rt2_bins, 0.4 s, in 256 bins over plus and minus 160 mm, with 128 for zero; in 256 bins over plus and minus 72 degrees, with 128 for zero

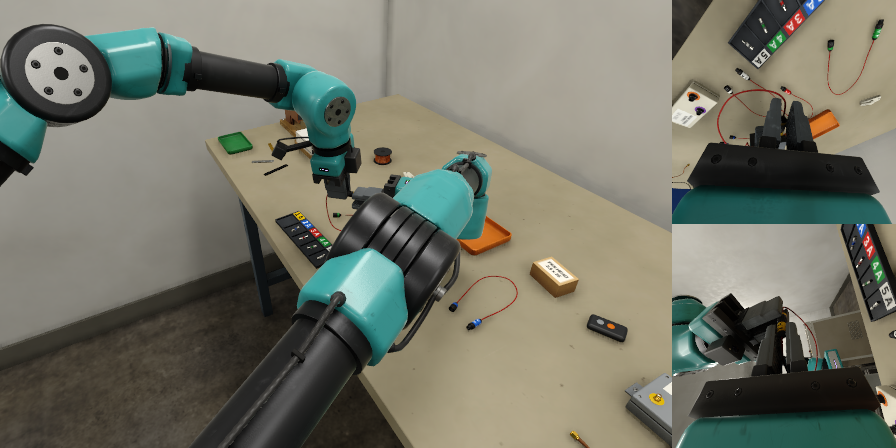R 774 -38 145, -22 97 0, -10 -2 -99, 9. L 773 10 152, 18 1 -98, 96 22 18, 11. Camera 165 -393 600, 67 45 -59, 54 -84 -4

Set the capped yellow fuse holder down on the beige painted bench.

0 128 128 128 128 127 128 195 128 128 128 128 128 128 255
